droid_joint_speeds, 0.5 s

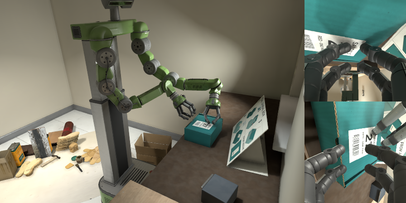R joints -52 -6 28 86 -10 -97 84, 494 84 134, 73 -7 -68, 68 -7 73, 30, tips 18 -23 146, 18 23 146, -18 23 146, -18 -23 147. L joints 6 26 21 47 79 -112 -141, 630 86 116, 10 -67 -74, 99 12 2, 13, tips 18 14 147, 18 -14 147, -18 -14 147, -18 14 147. Torso joints 750. Base. Camera 868 -1072 768, -45 80 -40, 88 47 -5

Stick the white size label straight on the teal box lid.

[0.06, -0.13, 0.07, 0.37, 0.37, -0.34, -0.37, 0.77, 0.000, 0.000, 0.000, 0.000, 0.000, 0.000, 0.000, 0.000, 0.000, 0.000, 0.000, 0.000, 0.01, -0.24, 0.22, 0.20, 0.11, -0.21, 0.21, 0.85, 0.000, 0.000, 0.000, 0.000, 0.000, 0.000, 0.000, 0.000, 0.000, 0.000, 0.000, 0.000, 0.001, 0.000, 0.000, 0.000]
